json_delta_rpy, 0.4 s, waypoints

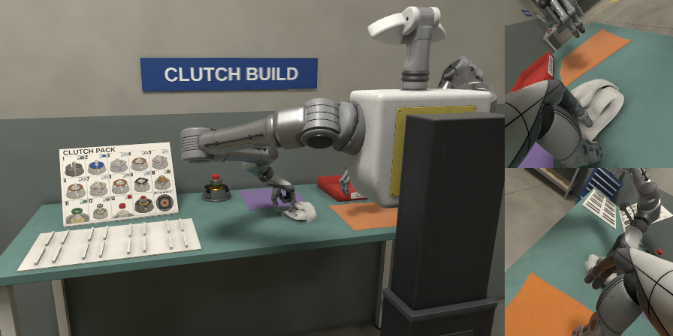R 449 -81 113, 0 0 -100, 10 99 0, 69, tips 12 8 134, 26 94 135, 7 93 136, -11 44 71. L 544 177 26, 0 -5 -100, 0 100 -5, 17, tips 15 -27 134, 17 -74 136, 7 -47 80, -11 -44 72. Base. Camera -825 635 564, 94 -23 -25, -24 -97 0

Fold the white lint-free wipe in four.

{"right": {"position": {"x": 0.0, "y": 0.1, "z": 0.0}, "grip": 0.66, "thumb": {"thumb_x": -0.2, "thumb_y": 0.1, "thumb_z": 0.0}, "index": {"index_x": 0.0, "index_y": 0.2, "index_z": 0.0}, "middle": {"middle_x": 0.0, "middle_y": 0.2, "middle_z": 0.0}, "ring": {"ring_x": 0.0, "ring_y": 0.0, "ring_z": 0.1}}, "left": {"position": {"x": -0.4, "y": 0.0, "z": -9.1}, "thumb": {"thumb_x": 0.3, "thumb_y": 0.2, "thumb_z": 0.7}, "index": {"index_x": -0.4, "index_y": 0.1, "index_z": 0.2}, "middle": {"middle_x": 0.0, "middle_y": 0.0, "middle_z": 0.1}, "ring": {"ring_x": 0.0, "ring_y": -0.3, "ring_z": -0.3}}, "base": {"forward": 0.1, "left": 0.0, "turn_left": 0.0}}
